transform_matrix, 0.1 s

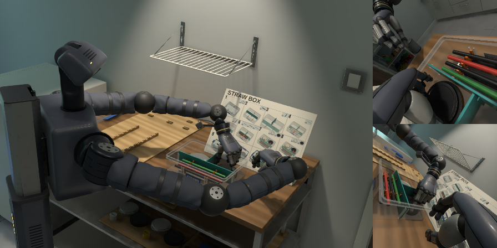R 658 -227 915, 9 49 -87, 14 86 50, 26, tips 15 26 124, 24 67 125, 6 67 125, -10 40 66, -22 39 59. L 638 -56 836, 1 -2 -100, -2 100 -2, 72, tips 15 12 123, 15 -106 124, 7 -43 74, -10 -41 66, -22 -39 59. Base. Camera -247 -1222 1705, 46 78 -43, 87 -48 6
right matrix: -0.986 0.139 0.087 0.658 0.164 0.855 0.492 -0.227 -0.006 0.499 -0.867 0.915; gripper: 0.026; thumb: 0.015 0.026 0.124; index: 0.024 0.067 0.125; middle: 0.006 0.067 0.125; ring: -0.010 0.040 0.066; little: -0.022 0.039 0.059
left matrix: -1.000 -0.023 0.014 0.638 -0.023 0.999 -0.022 -0.056 -0.013 -0.022 -1.000 0.836; gripper: 0.072; thumb: 0.015 0.012 0.123; index: 0.015 -0.106 0.124; middle: 0.007 -0.043 0.074; ring: -0.010 -0.041 0.066; little: -0.022 -0.039 0.059
base: 0.000 0.000 0.000

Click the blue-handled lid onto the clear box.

right matrix: -0.986 0.139 0.087 0.657 0.164 0.855 0.492 -0.227 -0.006 0.499 -0.866 0.916; index: 0.024 0.068 0.126; middle: 0.006 0.068 0.125; ring: -0.010 0.041 0.066; little: -0.021 0.039 0.060
left matrix: -1.000 -0.023 0.014 0.637 -0.024 1.000 -0.020 -0.055 -0.013 -0.021 -1.000 0.868; thumb: 0.015 0.013 0.123; ring: -0.010 -0.041 0.065
